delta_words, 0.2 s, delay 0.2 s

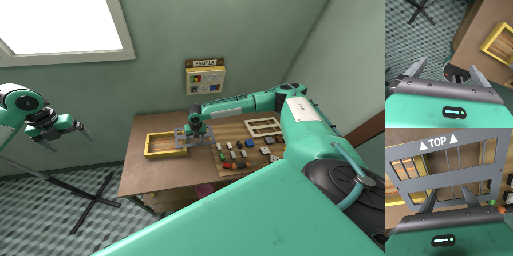R 17 616 445, 1 100 0, 99 -1 13, 69. L -467 419 287, 0 100 0, 91 0 41, 110. Base. Head -24 49. Camera 714, 0 75 66, 100 0 0

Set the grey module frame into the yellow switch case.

R left 95 near 14 tipaway 0 close 10 L right 0 tipaway 0 B500500500 E501500
